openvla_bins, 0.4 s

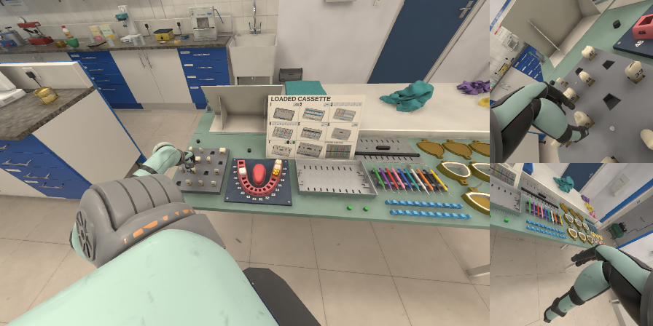R 484 247 267, 5 68 73, 78 -49 39, 81, tips 13 -10 103, 18 89 104, 3 90 105. L -241 19 801, 6 67 74, -10 74 -67, 22, tips 13 -15 104, 13 -63 106, 5 -36 62. Base. Head 52 45. Camera 1430, -5 -68 -74

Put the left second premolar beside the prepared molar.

128 128 128 128 128 128 255 128 128 128 128 128 128 128 128 128 128 135 135 128 128 128 71 128 128 128 128 128 128 128 128 128 128 128 128 128 128
